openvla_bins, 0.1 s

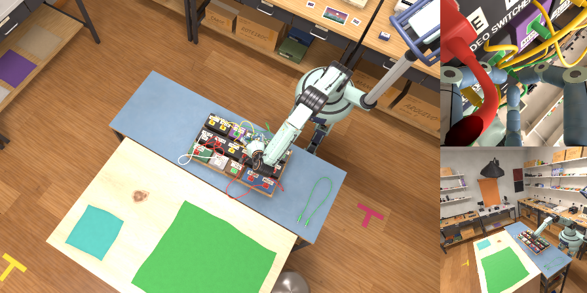R 153 -41 1685, -14 -53 84, -11 -83 -55, 17, tips 0 -18 132, 14 8 132, -14 8 132. Base. Camera 1626, 2 -38 -92

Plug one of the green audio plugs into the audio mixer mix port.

129 131 121 128 128 128 51 128 127 128 128 128 128 128 128 128 128 128 128
